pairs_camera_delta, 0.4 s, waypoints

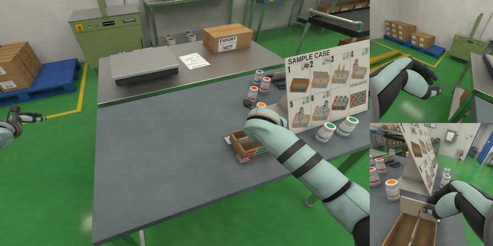R 288 13 634, 1 20 98, 98 -17 2, 0, tips 13 34 104, 18 42 105, 3 45 105. L -549 -22 693, 39 -12 91, 90 27 -35, 14, tips 13 -26 104, 18 -53 106, 4 -53 105. Base. Head 20 36. Camera 570, -5 -72 -70

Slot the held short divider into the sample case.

R: position x=+1 y=+8 z=+8 rotation rx=+0.1 ry=+0.1 rz=+0.0 thumb thumb_x=+5 thumb_y=+29 thumb_z=-16 index index_x=-4 index_y=-24 index_z=-15 middle middle_x=+1 middle_y=-9 middle_z=-4 | L: position x=+0 y=+0 z=+0 grip=-1 thumb thumb_x=+0 thumb_y=+0 thumb_z=+0 index index_x=-1 index_y=-1 index_z=-1 middle middle_x=+0 middle_y=+0 middle_z=+0 | base forward=+0 left=+0 turn_left=+0.0
